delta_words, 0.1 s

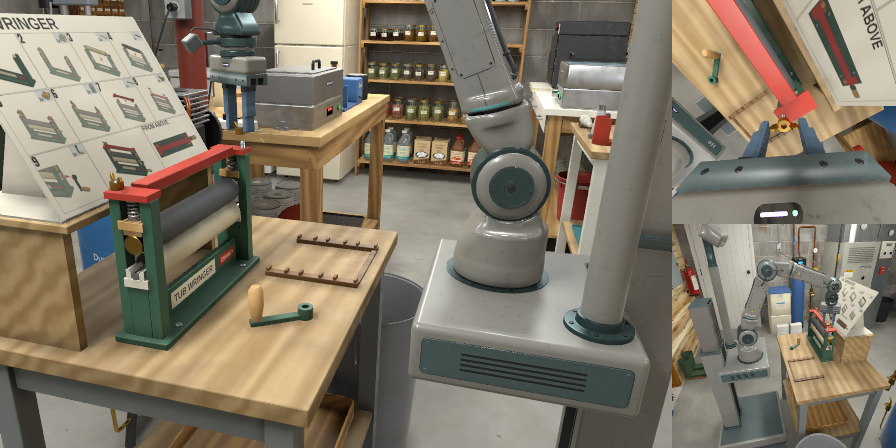R -174 178 1034, 1 100 0, -71 0 70, 41. Base. Camera 461, 1 34 94, 100 -2 0

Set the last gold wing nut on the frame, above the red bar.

R right 1 down 2 away 1 cw 1 close 4 B500500500
